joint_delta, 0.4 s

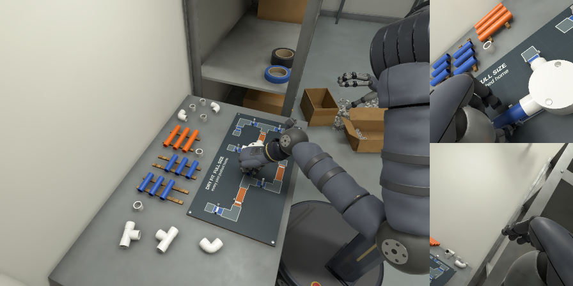R joints -47 39 -19 122 -4 33 13, 258 -101 152, 61 61 -50, 36 35 86, 96, tips 15 -12 123, 21 106 124, 4 106 125, -13 107 122, -28 104 102. L joints -40 23 1 129 -11 -62 53, 292 326 28, 1 -1 -100, -86 -52 0, 6, tips 14 -33 124, 15 -65 125, 7 -45 62, -10 -43 56, -22 -41 51. Torso joints 842. Camera -35 718 700, 54 -41 -73, -61 -79 -1

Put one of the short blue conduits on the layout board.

R500500500500500500500500t500500500i500500500m500500500r500500500l500500500 L500500500501502501500504t500503500i500498500m500500500r500500500l501501500
